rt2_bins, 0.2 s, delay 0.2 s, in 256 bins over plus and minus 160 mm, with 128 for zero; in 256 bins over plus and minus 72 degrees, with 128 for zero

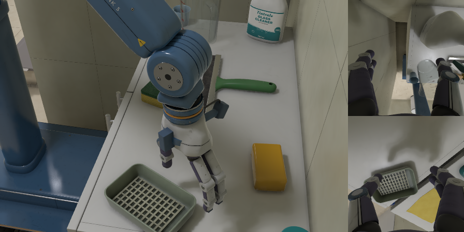R 583 -506 76, 8 -2 -100, 76 -65 7, 103, tips 0 -61 146, 12 58 147, -12 59 147. L 658 225 180, 0 0 -100, 0 -100 0, 126, tips 0 75 145, 12 -74 147, -12 -74 147. Camera 637 -953 615, -13 74 -66, 98 18 0

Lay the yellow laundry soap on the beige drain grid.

0 146 142 127 130 126 116 21 128 128 128 128 128 128 128 128 128 128 128 128 128 128 128 0 128 128 128 128 128 128 128 128 128
